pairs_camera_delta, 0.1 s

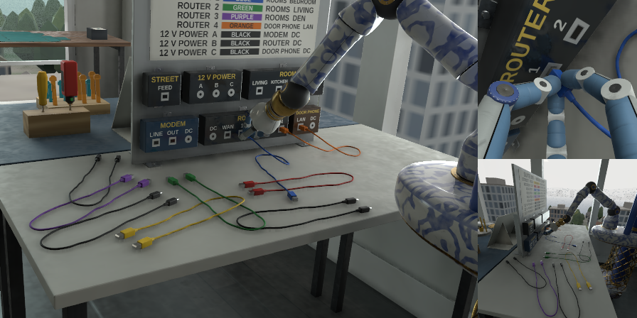R 23 -77 1586, -48 34 81, 30 93 -22, 5, tips 0 -5 144, 12 6 146, -12 5 146. Base. Camera 1315, 7 -95 -32

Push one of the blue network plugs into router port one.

position x=-4 y=-2 z=+9 rotation rx=+0.2 ry=+0.1 rz=+0.1 grip=+11 thumb thumb_x=+0 thumb_y=+5 thumb_z=-3 index index_x=-35 index_y=-11 index_z=-26 middle middle_x=+35 middle_y=-10 middle_z=-26 | base forward=+0 left=+0 turn_left=+0.0
